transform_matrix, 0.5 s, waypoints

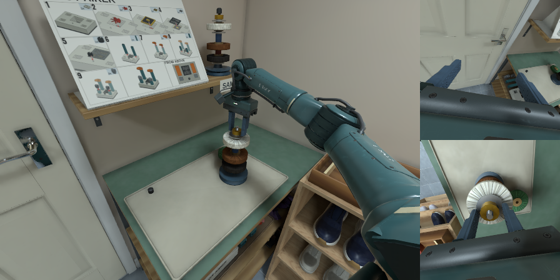R 589 -392 226, 1 1 -100, 96 29 1, 47. L 354 430 428, 86 -16 -48, -16 -99 5, 110. Base. Head -27 32. Camera 109 -40 553, 76 -38 -53, -45 -89 0
right matrix: -0.294 0.956 0.008 0.589 0.956 0.294 0.007 -0.392 0.005 0.009 -1.000 0.226; gripper: 0.047
left matrix: 0.478 -0.156 0.864 0.354 -0.028 -0.986 -0.162 0.430 0.878 0.054 -0.476 0.428; gripper: 0.110
base: 0.000 0.000 0.000
head: -0.464 0.563

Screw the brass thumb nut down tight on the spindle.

right matrix: -0.387 0.922 0.007 0.590 0.922 0.387 0.007 -0.391 0.004 0.010 -1.000 0.227; gripper: 0.007
left matrix: 0.478 -0.156 0.864 0.355 -0.027 -0.986 -0.162 0.430 0.878 0.054 -0.476 0.428
